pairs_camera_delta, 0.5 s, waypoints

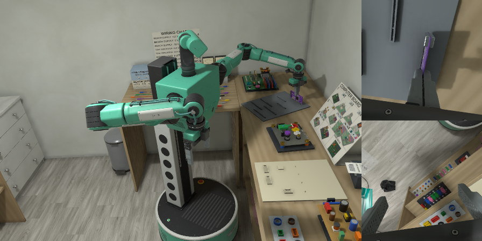R 70 125 1197, 11 85 51, 56 -48 68, 110. L 795 -183 2122, 11 85 51, 93 -27 25, 0. Base. Camera 1085, -11 -85 -51

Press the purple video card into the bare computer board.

R: position x=-1 y=-1 z=+1 rotation rx=+0.0 ry=+0.0 rz=-0.1 | L: position x=-21 y=-36 z=-5 rotation rx=-0.1 ry=-0.2 rz=+0.4 grip=-1 | base forward=+0 left=+0 turn_left=+0.0
